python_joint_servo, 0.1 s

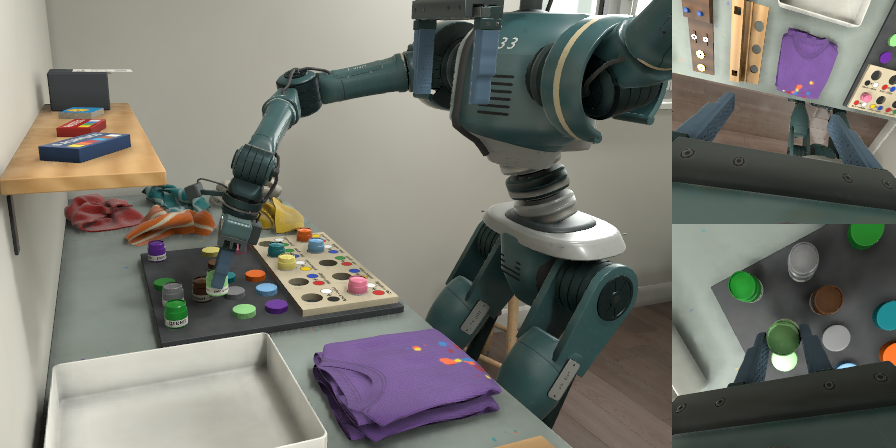R joints 79 20 -103 78 -116 68 -101, 563 -91 806, 30 -7 -95, -21 -98 1, 37. L joints -14 128 34 109 130 -91 36, 367 304 1161, 0 0 -100, 0 -100 0, 110. Torso joints 386. Base. Camera 738 903 1213, -35 -89 -30, -93 36 2
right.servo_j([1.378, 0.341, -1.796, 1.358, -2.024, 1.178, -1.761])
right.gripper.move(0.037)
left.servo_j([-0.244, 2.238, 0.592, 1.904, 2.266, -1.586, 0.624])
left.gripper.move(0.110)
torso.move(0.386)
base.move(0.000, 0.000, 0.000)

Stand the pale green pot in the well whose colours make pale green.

right.servo_j([1.423, 0.509, -1.802, 1.563, -2.030, 1.207, -1.736])
right.gripper.move(0.031)
